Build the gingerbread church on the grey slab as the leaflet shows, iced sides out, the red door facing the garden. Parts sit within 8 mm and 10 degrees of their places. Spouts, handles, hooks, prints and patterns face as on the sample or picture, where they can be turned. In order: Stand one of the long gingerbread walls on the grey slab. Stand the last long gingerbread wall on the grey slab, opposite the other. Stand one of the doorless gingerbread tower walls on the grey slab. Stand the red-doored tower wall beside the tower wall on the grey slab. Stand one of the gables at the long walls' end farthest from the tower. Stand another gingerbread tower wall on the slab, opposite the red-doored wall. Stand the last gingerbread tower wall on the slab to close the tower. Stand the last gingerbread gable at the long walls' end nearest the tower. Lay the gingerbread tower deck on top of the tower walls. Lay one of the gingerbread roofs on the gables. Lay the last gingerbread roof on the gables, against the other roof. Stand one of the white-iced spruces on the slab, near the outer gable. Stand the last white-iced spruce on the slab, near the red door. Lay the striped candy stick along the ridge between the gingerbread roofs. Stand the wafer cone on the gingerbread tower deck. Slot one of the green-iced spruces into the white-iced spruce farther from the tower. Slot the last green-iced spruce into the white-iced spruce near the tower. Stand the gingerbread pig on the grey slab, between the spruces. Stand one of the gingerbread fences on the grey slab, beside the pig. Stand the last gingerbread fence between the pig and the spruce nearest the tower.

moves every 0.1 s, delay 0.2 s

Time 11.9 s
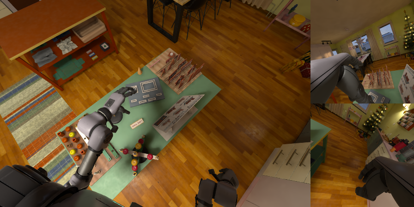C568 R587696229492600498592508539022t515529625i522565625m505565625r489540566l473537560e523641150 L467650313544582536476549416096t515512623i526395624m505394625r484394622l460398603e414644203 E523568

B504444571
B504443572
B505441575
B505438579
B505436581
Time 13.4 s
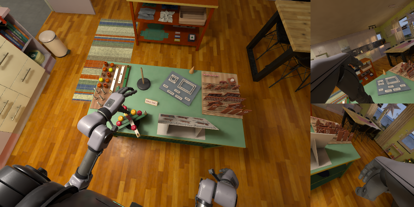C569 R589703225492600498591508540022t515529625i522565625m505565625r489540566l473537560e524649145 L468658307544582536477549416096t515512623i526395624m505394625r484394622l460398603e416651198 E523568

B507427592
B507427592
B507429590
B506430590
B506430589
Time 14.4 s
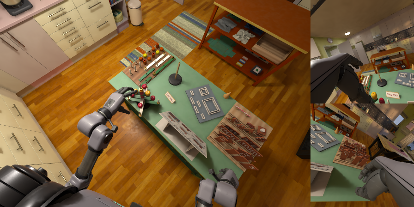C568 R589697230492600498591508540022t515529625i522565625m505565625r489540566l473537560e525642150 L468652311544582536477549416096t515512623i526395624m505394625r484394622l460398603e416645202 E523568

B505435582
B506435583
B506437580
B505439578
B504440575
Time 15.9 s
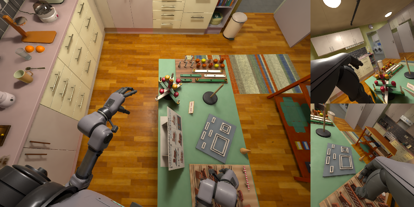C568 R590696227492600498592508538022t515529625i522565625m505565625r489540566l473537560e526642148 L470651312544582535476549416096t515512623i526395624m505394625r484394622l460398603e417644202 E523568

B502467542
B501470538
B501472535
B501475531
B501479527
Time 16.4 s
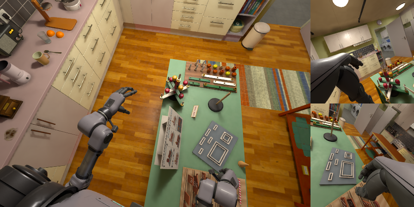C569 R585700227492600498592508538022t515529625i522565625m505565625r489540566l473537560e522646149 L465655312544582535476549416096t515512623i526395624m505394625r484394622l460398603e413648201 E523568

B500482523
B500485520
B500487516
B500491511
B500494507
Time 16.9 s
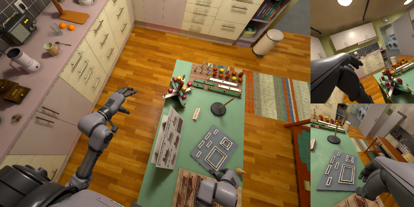C568 R587698225492600499594508535022t515529625i522565625m505565625r489540566l473537560e522643149 L471653314546582534472549417096t515512623i526395624m505394625r484394622l460398603e415646205 E523568

hold
hold
hold
hold
hold
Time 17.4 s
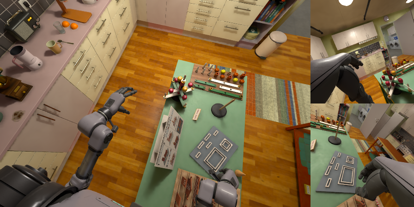C568 R585697226492600499593508535022t515529625i522565625m505565625r489540566l473537560e522642149 L469652314545582534473549417096t515512623i526395624m505394625r484394622l460398603e415645203 E523568

R500501500 L500501500
R500507500e500507500 L500507500e500507500
R500516500e500516500 L500516500e500516500
R500523500e500522500 L500523500e500522499
R500526500e500523500 L500526500e500522499
R500525500e500521500 L500525500e500521499
R500521500e500521500 L500522500e500521500
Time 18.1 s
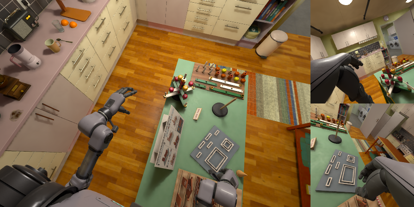C568 R585701226492600499594508534022t515529625i522565625m505565625r489540566l473537560e521645150 L469655316546582533472549417096t515512623i526395624m505394625r484394622l460398603e414648206 E523568

R500514500e500521500 L500514500e500521502
L500505500
hold
hold
hold
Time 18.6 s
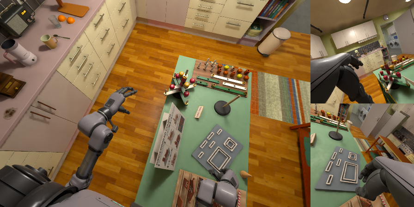C568 R588697230492600499593508537022t515529625i522565625m505565625r489540566l473537560e526643152 L470652316545582535474549417096t515512623i526395624m505394625r484394622l460398603e418645205 E523568

hold
E496500
E479500
E452500
E419501
E388501
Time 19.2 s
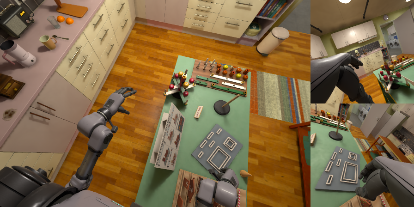C568 R589697224492600499593508537022t515529625i522565625m505565625r489540566l473537560e527642146 L470651310545582535475549417096t515512623i526395624m505394625r484394622l460398603e418645199 E522568

E363501
E345501
E337501
E341501
E354501
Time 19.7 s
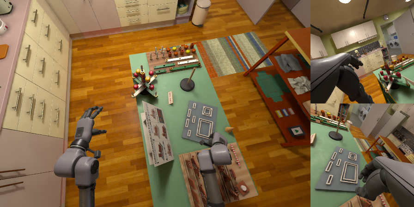C568 R581696269494600495564508576022t515529625i522565625m505565625r489540566l473537560e563641170 L436651288523582552517549414096t515512623i526395624m505394625r484394622l460398603e443644165 E490568

E377501
E405501
E440501
hold
hold
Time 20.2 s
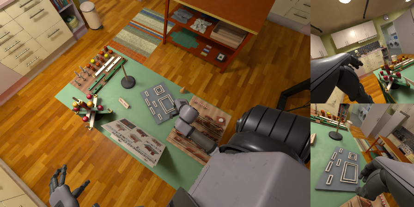C568 R535696317499600492492508599022t515529625i522565625m505565625r489540566l473537560e591642235 L418651229480582553572549451096t515512623i526395624m505394625r484394622l460398603e509644147 E447569

hold
hold
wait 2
R503502498500501500500
R507504495501503500500
R514507491501507499500
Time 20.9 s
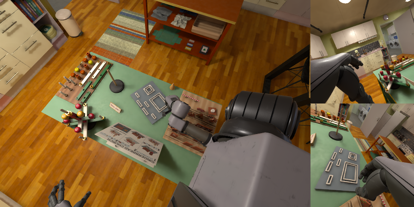C569 R520694320500600492477508597022t515529625i522565625m505565625r489540566l473537560e588639247 L418649215472582549579549463096t515512623i526395624m505394625r484394622l460398603e520642147 E441569

R521510486501510499500
R527516484502513499500
R531521482503516499500
R532524483503518499500
R532525484502518500500
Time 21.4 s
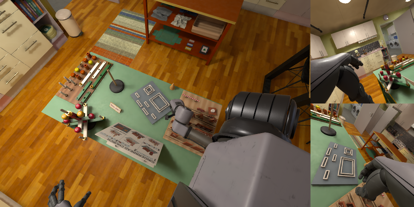C569 R528698315500600494491506599022t515529625i522565625m505565625r489540566l473537560e591636240 L418649215472582549579549463096t515512623i526395624m505394625r484394622l460398603e520642147 E441569

R532525486502517500500
R530524487502516499500
R523521490502513499500
R515516494502509500500
R508512498501505500500
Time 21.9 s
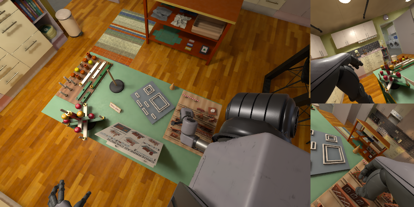C569 R545711307500600498522502598022t515529625i522565625m505565625r489540566l473537560e596630234 L418649215472582549579549463096t515512623i526395624m505394625r484394622l460398603e520642147 E441569

R504509499
R500505500500501500500
hold
hold
hold
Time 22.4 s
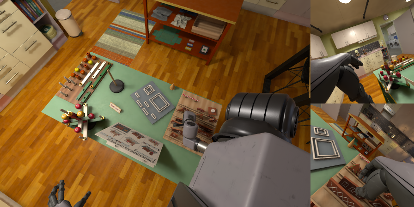C569 R549717305500600500531500595022t515529625i522565625m505565625r489540566l473537560e596630234 L418649215472582549579549463096t515512623i526395624m505394625r484394622l460398603e520642147 E441569

hold
R501503501t500501500i500499500
R501507503t500506498i500497499m500498499r500500499l500500499
R501511504t500502500i500498500m500499500r500501500
R501514503t500502500i500499500m500499500
R501515501t501507498i500497499m500497499r500500498l500500499
R501514500t500499500i500499500m500499500r500499500l500500501
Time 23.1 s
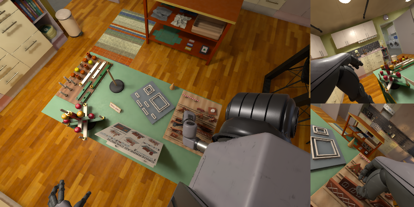C569 R549720306500600500531500595016t515532624i522563625m505564625r489540566l473538559e596631236 L418649215472582549579549463096t515512623i526395624m505394625r484394622l460398603e520642147 E441569

R500511500t500501501i500496501m500497501l500500501
R500507500t499500502i500498501m500497501r500500501
R500503500i500495500m500496501
Rt500505500i499493500m500495500
Rt500506500m500494500
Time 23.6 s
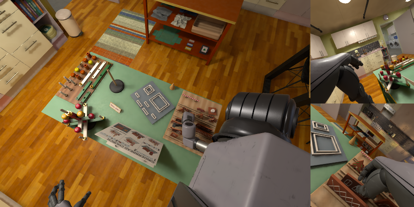C569 R550726306500600500531500595012t515534625i522560626m505561626r489540566l473537560e594633238 L418649215472582549579549463096t515512623i526395624m505394625r484394622l460398603e520642147 E441569

Rt500506499i499494499m500494499
Rt500503499i500496499
R500500500t501509497i499493498m500497498l500500499
R500497500t502516494i499491497m500495497r500500497l500500497
R500492500t503521492i499489496m500493496
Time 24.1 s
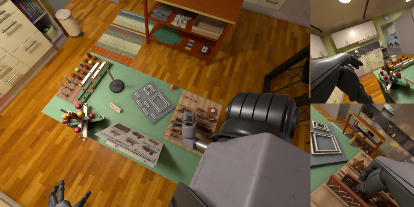C569 R550726306500600500531500595004t515536625i521555626m505554626r489540566l473538560e594634239 L418649215472582549579549463096t515512623i526395624m505394625r484394622l460398603e520642147 E441569

R500487500r500500497l500500497
R499483501t502519493r500500497l500500498
R495484503500502500500i499489495l500500498
R489487507500504499500r500500497l500500498
R478491513500507499500
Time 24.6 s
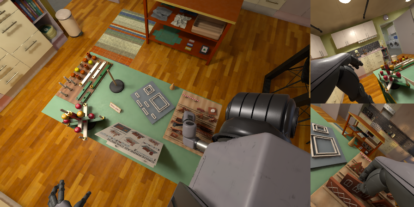C569 R550721307500600500531500595002t515538625i521554626m505554625r489540562l473538556e595632237 L418649215472582549579549463096t515512623i526395624m505394625r484394622l460398603e520642147 E441569

R468495519500509499500t503518493i499489496r500501497l500501498
R459497525501512499500
R454498529501513499500
R452498531501514500500r500501498l500501498
R453499531501514500500
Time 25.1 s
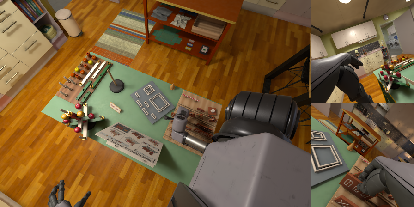C569 R537717314501600500544499590001t514538624i521554626m505554625r488541558l473538553e583640241 L418649215472582549579549463096t515512623i526395624m505394625r484394622l460398603e520642148 E441569

R452500532501515499500
R454501532500514499500
R455502532501514499500
R461503528501512500500
R467505522501510500500
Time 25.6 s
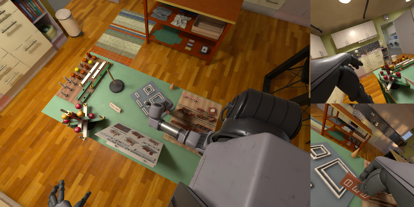C569 R512717331502600501565498576001t514538624i521554626m505554625r488542556l472539551e555649260 L418649215472582549579549463096t515512623i526395624m505394625r484394622l460398603e520642148 E441569

R477506516501507500500
R488508509500504500500
R496508504500502500500
R499505501
R500502500
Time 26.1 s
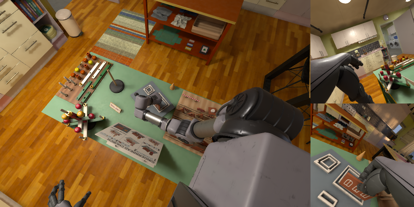C569 R497720341503600502577496564001t514538624i521554626m505554625r488542556l472539551e536648273 L418649215472582549579549463096t515512623i526395624m505394625r484394622l460398603e520642148 E441569

hold
hold
hold
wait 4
R500501500501501500500
R500502500503503500500
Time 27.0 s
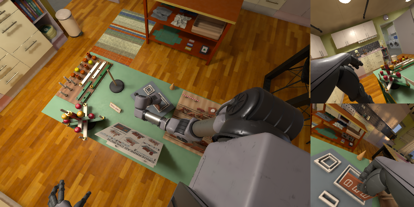C569 R497721341503600502577496564001t514538624i521554626m505554625r488542556l472539551e535647274 L418649215472582549579549463096t515512623i526395624m505394625r484394622l460398603e520642147 E441569

R500504500
R499505500
R500505501
R500505501
R500506500
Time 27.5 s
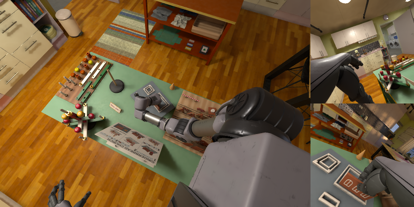C569 R497723342503600505579494561001t514538624i521554626m505554625r488542556l472539551e534647274 L418649215472582549579549463096t515512623i526395624m505394625r484394622l460398603e520642147 E441569

R500506500
R500505500
R500504500t504518493i499488495r500501500l500501500
hold
R500501500
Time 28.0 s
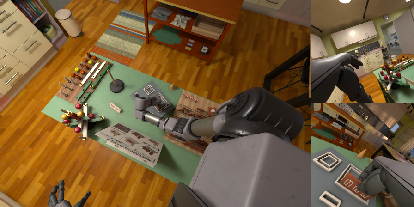C569 R497726342503600505579495561001t515538624i521554626m505554625r488542556l472539551e533647275 L418649215472582549579549463096t515512623i526395624m505394625r484394622l460398603e520642147 E441569

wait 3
Rt502509497i500494498m500496498
Rt500499500i500499500m500499500
Ri500501500m500501500
hold
Rt500500499i500501500m500502500
Rt500499500i500501500
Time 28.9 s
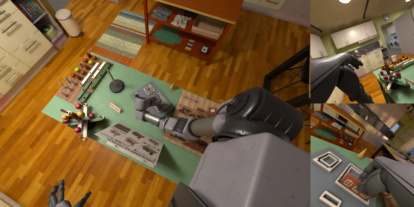C569 R497726342503600505579495561005t515536625i521555626m505555625r488543556l472540551e532647275 L418649215472582549579549463096t515512623i526395624m505394625r484394622l460398603e520642147 E441569

Rt500495500i501506500m500505500
Ri501507499r500498505l500499504
Rt500497500i500505499r500499505
Rt500501500r500499505l500499504
Rt500501500i500499500r500499505l500499504
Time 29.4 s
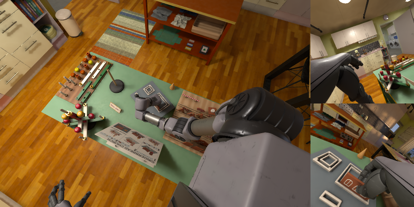C569 R497727342503600505579495561014t515532625i522561626m505560625r488541558l472539553e532647275 L418649215472582549579549463096t515512623i526395624m505394625r484394622l460398603e520642147 E441569

Ri500499500r500499505l500499504
Rl500499503
hold
R500498500
R500494500
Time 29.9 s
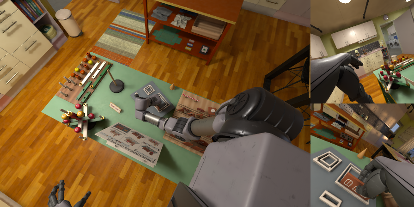C569 R497727342503600505579495561014t515532625i522561625m505561625r489540565l473538559e532647275 L418649215472582549579549463096t515512623i526395624m505394625r484394622l460398603e520642147 E441569

R500489500
R500484500
R502481499
R505481497
R513486493499498500500
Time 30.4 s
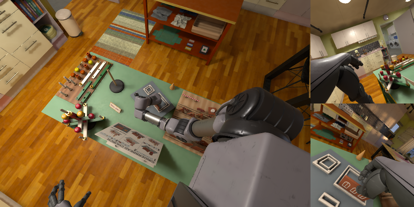C569 R497721342503600505579495561014t515532625i522561625m505561625r489540566l473538559e534647274 L418649215472582549579549463096t515512623i526395624m505394625r484394622l460398603e520642147 E441569

R523493487499496500500
R535498481499494500500t500497500i500503500m500504500
R544500476499493500500t500496500i500504500
R548501474499492500500t500497500
R550501473500492500500
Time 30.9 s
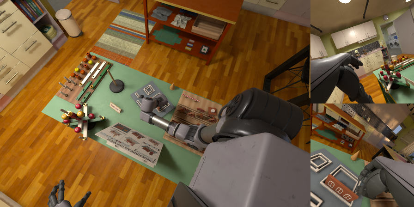C569 R509716335502600504575496567017t515531625i522562625m505563625r489540566l473538559e546649266 L418649215472582549579549463096t515512623i526395624m505394625r484394622l460398603e520642147 E441569

R550501474500491500500
R550501474499491500500
R551500474499491500500
R551500473499492500500
R552501473499492500500
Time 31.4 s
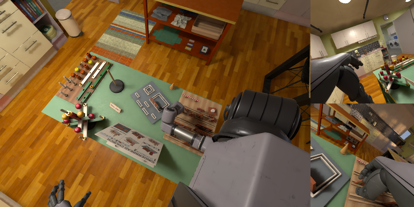C569 R535716321502600503563497577021t515529625i522565625m505565625r489540566l473538559e574645250 L418649215472582549579549463096t515512623i526395624m505394625r484394622l460398603e520642147 E441569

R552501474499492500500
R551500474499492500500
R550500474499492501500
R551501474499492501500
R551501475499492501500
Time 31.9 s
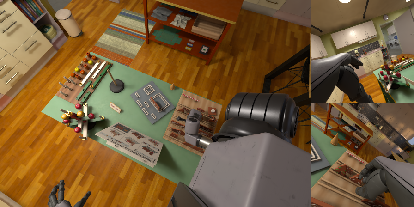C569 R562716308501600501551498586021t515529625i522565625m505565625r489540566l473538559e599630239 L418649215472582549579549463096t515512623i526395624m505394625r484394622l460398603e520642147 E441569

R544501478500493500500
R536502481500495500500
R525505487499496501500
R513506493
R505506497
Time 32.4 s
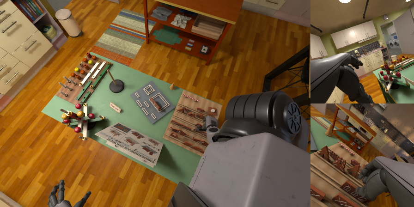C569 R584717296500600500540499592021t515529625i522565625m505565625r489540566l473538559e617612236 L418649215472582549579549463096t515512623i526395624m505394625r484394622l460398603e520642147 E441569

R501503499
hold
hold
hold
hold
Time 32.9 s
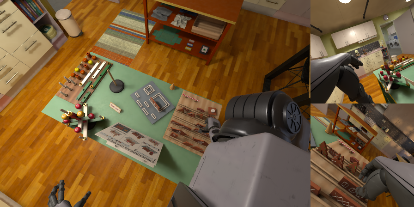C569 R587719295500600500539501592021t515529625i522565625m505565625r489540566l473538559e618611236 L418649215472582549579549463096t515512623i526395624m505394625r484394622l460398603e520642147 E441569

R500503501t500502500
R500507500t501507498i500498499m500497499
R500512500t500502500i500499500m500498500
R501515499t500503500i500499500m500499500
R500515500t500507498i500497499m500497499r500500498l500500499
R500513500t500499500i500499500m500499500r500500501l500500501
R500510500t500501501i500497501m500496501r500500501
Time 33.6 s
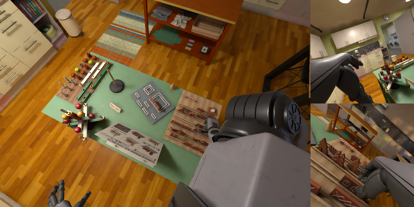C569 R587724295500600500539500592016t515533624i522564625m505563625r489540566l473538559e616614237 L418649215472582549579549463096t515512623i526395624m505394625r484394622l460398603e520642148 E441569

R500507500t500500501i500498501m500497501l500500501
Ri500496500m500495500
R500501500t500505500i499494500m500494500
Rm500495500
Rt499500500i499494500m500499500
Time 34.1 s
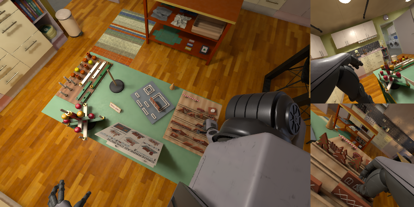C569 R587728295500600500539500592008t515536624i522560625m505558626r489540566l473538560e614617238 L418649215472582549579549463096t515512623i526395624m505394625r484394622l460398603e520642147 E441569

Rt500502499i500498499m500498499
R500500500t501509497i500496498m500495497r500500499l500500499
R500497500t502516494i500494497m500493496r500500497l500500497
R500492500t502519493i499492497m500491496
R500486500r500500497l500500497
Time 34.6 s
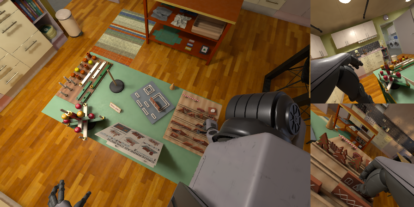C569 R587728295500600500539501592004t515537624i521555625m505555626r489540566l473538560e614617238 L418649215472582549579549463096t515512623i526395624m505394625r484394622l460398603e520642147 E441569

R500481501t502517494r500500497l500500498
R495477505499497499500i499491497l500500498
R490476510498493497500r500500497l500500498
R481475517496489496500
R475475523494486496500r500501497l500501498
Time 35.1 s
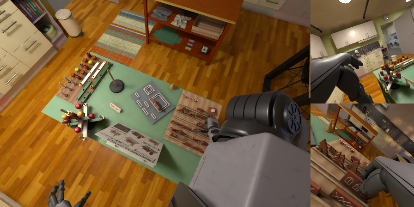C569 R586720295500600499538501593002t515539624i521556626m505554626r489540561l473538556e618612237 L418649215472582549579549463096t515512623i526395624m505394625r484394622l460398603e520642147 E441569

R471478528493484496500
R468482530492483496500
R466487529491482496500r500501498l500501498
R465490528491481497500
R465493525491481499500
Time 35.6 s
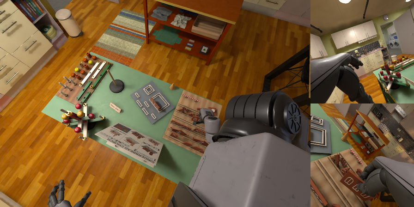C569 R574709307509599489514509599001t515539624i521555626m505554626r488541558l473539553e621613247 L418649215472582549579549463096t515512623i526395624m505394625r484394622l460398603e520642147 E441569

R465494522491482500500
R464495521492482501500
R464496519493482502500
R465497518493481503500
R466496516494481503500
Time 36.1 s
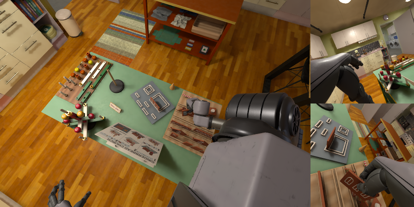C569 R555705319516596478481525595001t515539624i521555626m505554626r488542556l472539551e617621266 L418649215472582549579549463096t515512623i526395624m505394625r484394622l460398603e520642147 E441569

R467496516495481504500
R467497514495481504500
R470497513495482504500
R471497514496481505500
R474496514497481506500
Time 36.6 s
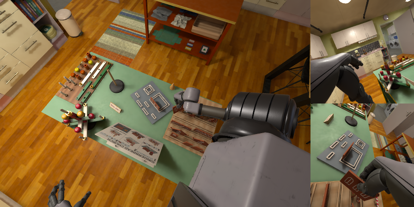C569 R538703327519595474449533580001t515539624i521555626m505554626r488542556l472539551e610627281 L418649215472582549579549463096t515512623i526395624m505394625r484394622l460398603e520642148 E441569

R476496513498481506500
R478494513498481506500
R478493514499481506500
R481492515500481506500
R484492514500481506500
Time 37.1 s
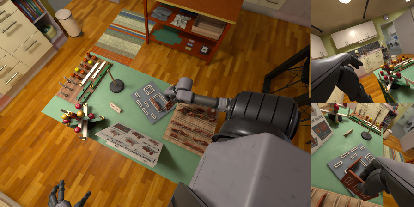C569 R524701334519595475422530555001t515539624i521555626m505554626r488542556l472539551e603629293 L418649215472582549579549463096t515512623i526395624m505394625r484394622l460398603e520642148 E441569

R486491515500481506500
R488491515501481505500
R490493514501481505500
R493496514501481505500
R496499514501481506500
